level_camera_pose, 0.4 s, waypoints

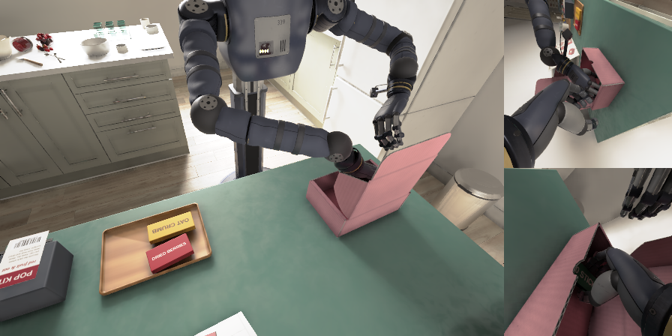R 322 540 438, 18 94 -29, 91 -4 42, 48, tips 13 16 124, 21 79 125, 4 79 125, -13 75 122, -27 77 110. L 412 432 547, 32 71 -63, 89 0 45, 33, tips 15 -23 125, 21 -71 125, 4 -71 125, -12 -72 121, -28 -73 109. Base. Camera 1419, 0 70 72, 100 0 0
R580635359518594471591496542048t500500500i500500500m500500500r500500500l500500500 L603608387532571437589500545033t500500500i500500500m500500500r500500500l500500500 B500500500

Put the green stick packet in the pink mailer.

R579625362517594471591496542052t501498500i500501500r500504500l500504500
